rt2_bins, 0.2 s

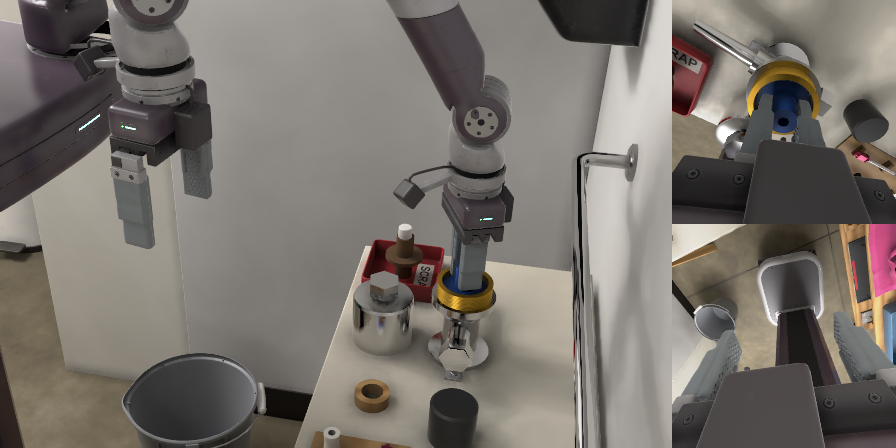R 287 13 318, 0 0 -100, 0 -100 0, 94. L 522 298 128, 1 0 -100, 55 -83 1, 23. Camera 731 -605 758, -34 78 -52, 92 40 1

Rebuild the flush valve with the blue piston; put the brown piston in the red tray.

0 128 128 128 128 128 128 0 128 128 128 128 128 128 255
